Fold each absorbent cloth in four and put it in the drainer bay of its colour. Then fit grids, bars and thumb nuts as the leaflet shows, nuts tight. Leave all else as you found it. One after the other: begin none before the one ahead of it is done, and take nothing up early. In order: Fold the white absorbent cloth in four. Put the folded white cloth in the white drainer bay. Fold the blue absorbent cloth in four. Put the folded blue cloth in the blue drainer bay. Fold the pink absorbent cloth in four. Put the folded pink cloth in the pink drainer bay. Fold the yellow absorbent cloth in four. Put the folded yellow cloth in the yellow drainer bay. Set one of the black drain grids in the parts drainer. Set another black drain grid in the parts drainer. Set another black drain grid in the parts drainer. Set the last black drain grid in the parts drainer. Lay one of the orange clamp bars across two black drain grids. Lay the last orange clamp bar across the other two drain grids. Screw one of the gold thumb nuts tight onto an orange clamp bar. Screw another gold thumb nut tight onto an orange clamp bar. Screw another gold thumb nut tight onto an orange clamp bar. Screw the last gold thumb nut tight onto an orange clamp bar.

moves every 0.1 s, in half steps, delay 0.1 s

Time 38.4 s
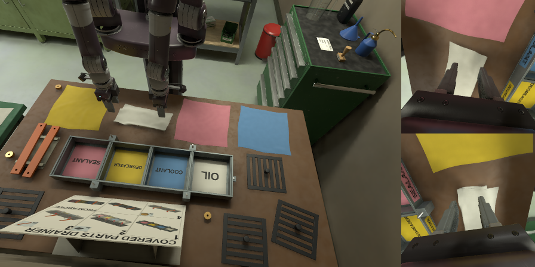C557 R421684397500600500510500599042e416562424 L474684391500600500491500400042e484563418

R523544490 L480544486
R519540490 L482540486
R517536494 L485536490
R514530499500500500504 L487532493
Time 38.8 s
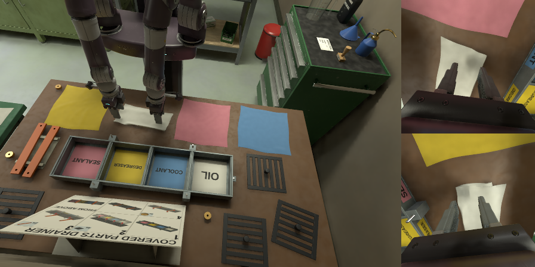C557 R425693394500600500510500600043e420570419 L470693388500600501491501400042e480571413

R510528499 L490528497
R506524497498500500497 L494526499
R504522500 L498522500
R502520502 L500518500
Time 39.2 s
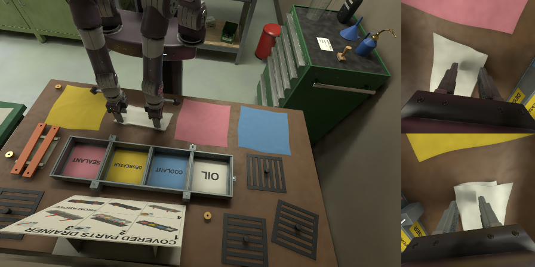C557 R426699394500600500510500599043e421575416 L469699387500600500491500400042e478576410

R500516502 L500516500
R500514502 L500516502
R500512502 L500512502
R500510502 L498508502
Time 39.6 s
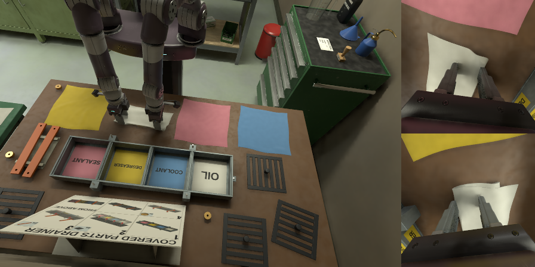C557 R426702394500600500510500599043e422578414 L469703387500600500491500400042e477579409

L500504502
hold
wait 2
R500502500 L500502502
R500502500500500500494 L500502502500500500495
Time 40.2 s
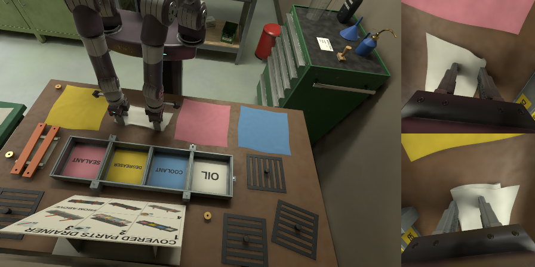C557 R426703394500600500510500599043e422579414 L468703387500600500491500400042e477579409

hold
hold
R500502502
R500502502500500498495 L500502502500500500494
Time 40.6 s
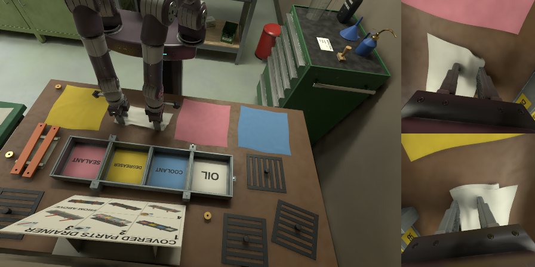C557 R426703394500600500510500599037e422579414 L468703387500600499491499400038e477579409

hold
R500502500498500500500 L500502504
hold
hold
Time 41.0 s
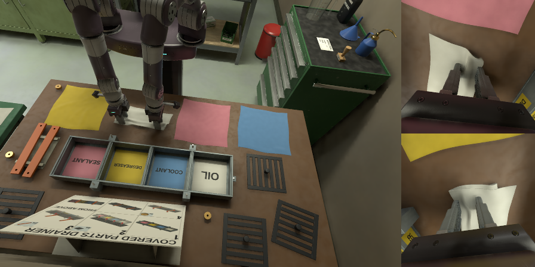C557 R426703394500600500510500599032e422579414 L468703387500600499491499400032e477579409

L500502502502500500500
R500502502500500500494 L500502502502500500494
hold
hold
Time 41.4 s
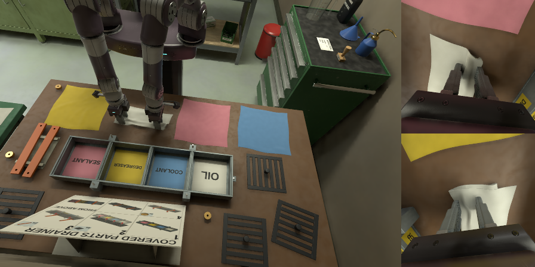C557 R426703394500600501510499599027e422579414 L468703387500600500490500400026e477579409

hold
R500502502498498500494 L500504504500500500495
hold
hold
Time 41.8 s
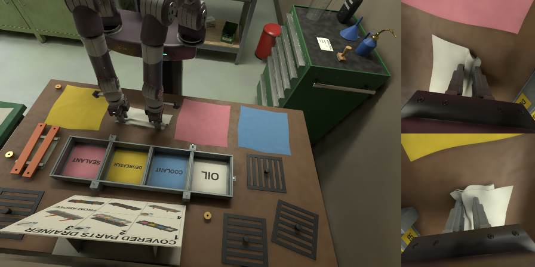C557 R426703394500600500509500600021e422579414 L468703387500600499490499400021e477579409

hold
R500502500500502500494 L502502504502500500494
hold
L500504504
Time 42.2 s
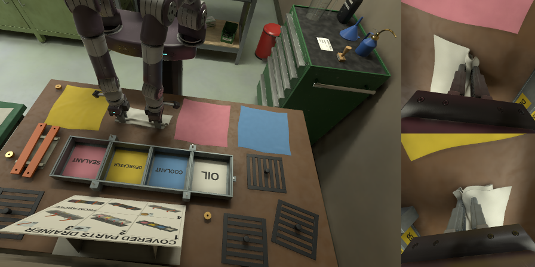C557 R426703394500600500510500599015e422579414 L468703387500600499490499400016e477579409

R500502502
R500502502500500498495 L502504504500500500494
hold
hold
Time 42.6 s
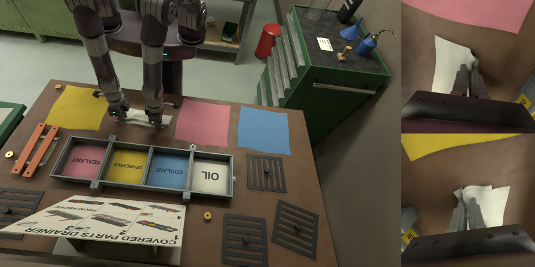C557 R426703394500600500510500599012e421579414 L468703387500600499490499400011e477579409

hold
R500504502498498500496 L500504504502500500496
L500504504502500500504
R500504502500500500500
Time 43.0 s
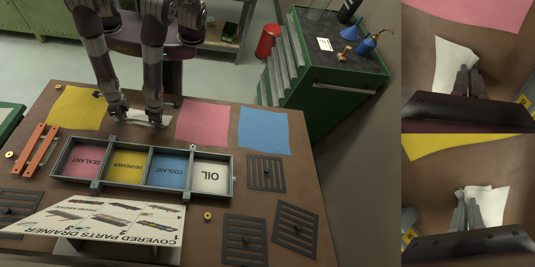C557 R426703394500600500510500600010e422579414 L468703387500600499490499400010e477580409

hold
R500504502500500500495 L502504504500500502490
hold
hold
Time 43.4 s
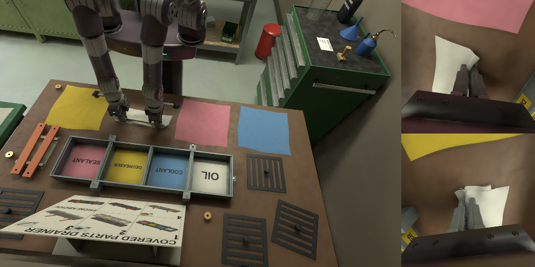C557 R426703394500600500510500600009e422579414 L468703387500600499490499400009e477579409

L500504504
hold
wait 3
R500496502 L500496504
R500488502 L500488504
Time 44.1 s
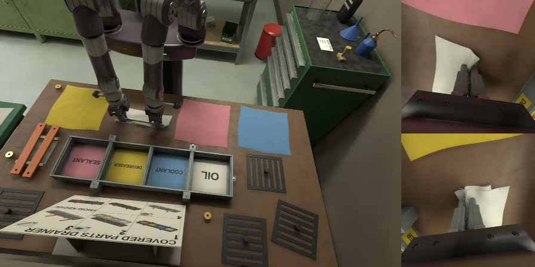C557 R426703394500600500510500600009e422578414 L468703387500600499490499400008e477579409

R498480502 L500478504
R498474504 L500472504
R501470506 L500468504
R500468504 L500468504
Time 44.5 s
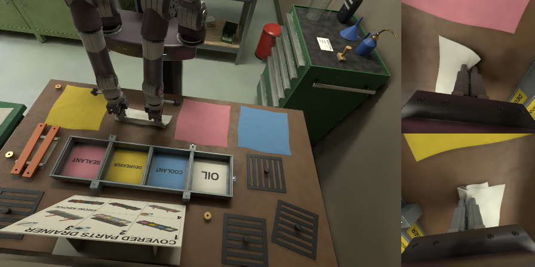C557 R426698394500600500510500600009e421574416 L468698387500600499490499400008e478575411

R500464504 L502464504
R501462506 L503462506
R501458508 L501458508
R501458510 L501458510
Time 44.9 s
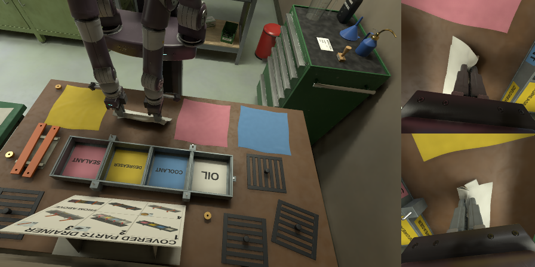C557 R426690395500600500510500600009e420567420 L469690388499600499490499400008e480568415

R501458510 L501458510
R501460510 L501460512
R501460514 L501460514
R502460518 L502460516
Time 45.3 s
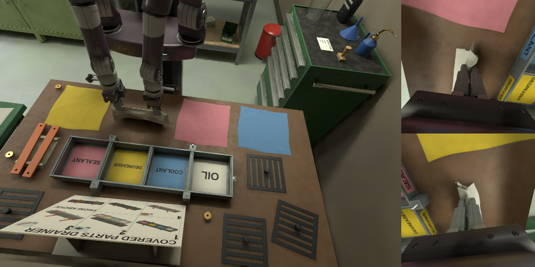C557 R427682397500600500510500600009e420561426 L469682390500600499490499400002e481561420

R502460522 L502462522
R503462526 L503462528
R503468530 L505468530
R503476530 L505476530
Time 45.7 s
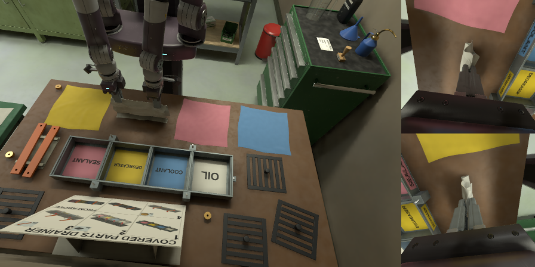C557 R427674402500600500510500600009e419554433 L469674395500600499490499400002e484555427

R503484530 L503484530
R503490530 L503490532
R503494532 L504494534
R504494534 L504494536
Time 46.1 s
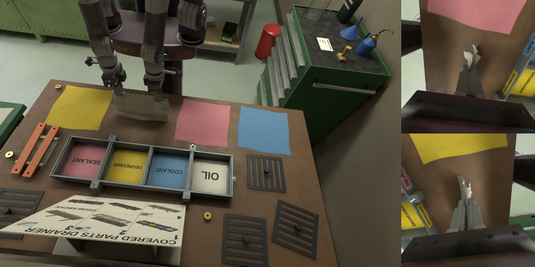C557 R428672408500600500510500600009e419551437 L470672401500600499490499400002e484552431

R504494536 L504494538
R504496538 L506496540
R504496538 L506496542
R504496540 L505496544
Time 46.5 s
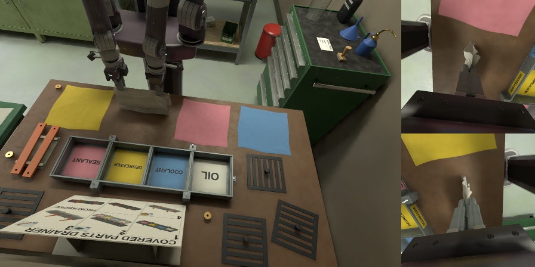C557 R428671415500600500510500600009e419549442 L471671409500600499490499400002e485550436

R504498542 L505498544
R504500540 L504498542
R503498524 L503500528
R501498510 L501500512
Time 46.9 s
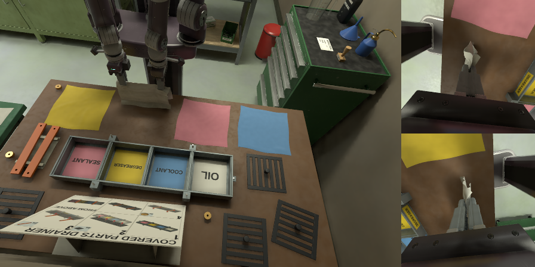C557 R429670422500600500510500600009e420548446 L471670417500600499490499400002e486548440

hold
hold
hold
hold
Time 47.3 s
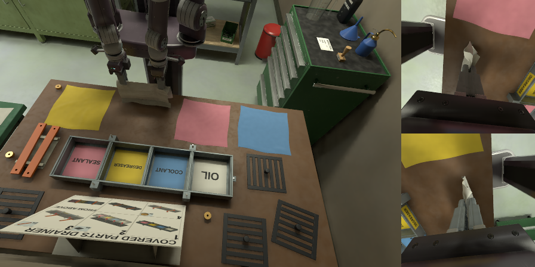C557 R429670422500600500510500600009e420548446 L471671417500600500490500400002e486548440

hold
L500498500
hold
hold
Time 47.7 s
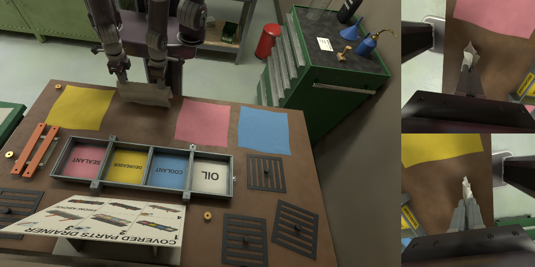C557 R429670422500600500510500600009e420548446 L471670417500600500490500400002e486548440

hold
hold
hold
hold
hold
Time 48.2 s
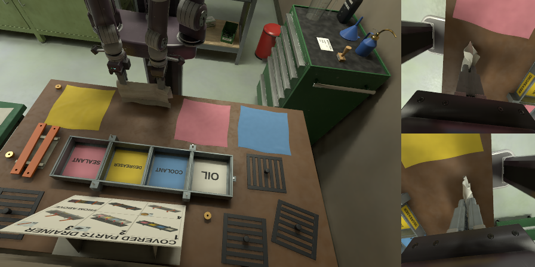C557 R429670422500600500510500600009e420548446 L471670417500600500490500400002e486548440

hold
R500498498 L500498498
R498488484 L499488486
R497478468 L497480472
R494474458 L496476464
R493478456 L496478460
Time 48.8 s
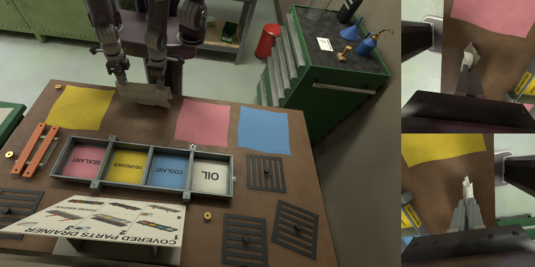C557 R429668418500600500510500600009e418547445 L471668413499600500490500400002e487547440

R495484456 L496482460500500498500
R495488456 L496488460
R493492454 L496494458
R493496454 L495496454
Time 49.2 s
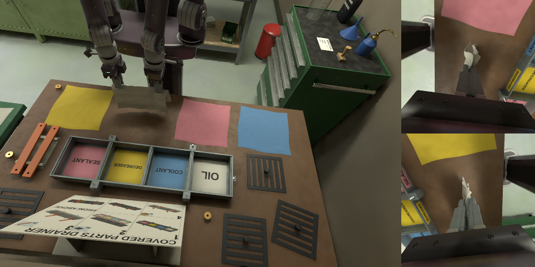C557 R428665409500600501510499600009e418547442 L470665404500600500490500400002e486548436

R495498450 L495498452
R495498448 L495498450
R495498448 L495498448
R493498448 L495498448
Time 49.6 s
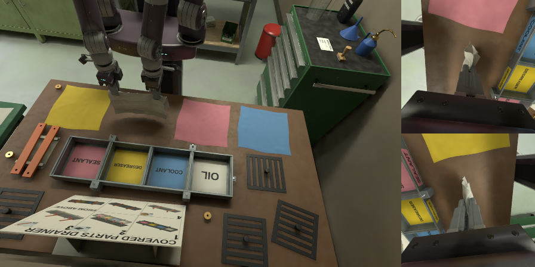C557 R427665398500600501510499600009e417550435 L469665394500600500490500400002e486550430

R493498450 L495498448
R495498452 L495498452
R495498456 L495498456
R496498462 L496498460
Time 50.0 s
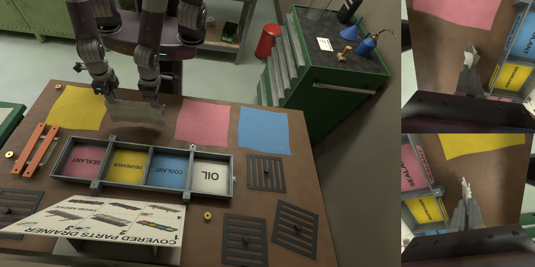C557 R426665387500600501510499600009e417553429 L468665383500600500490500400002e485554424

R497498470 L497498468
R495498474 L497498474
R496500482 L498500482
R499504490 L499504490
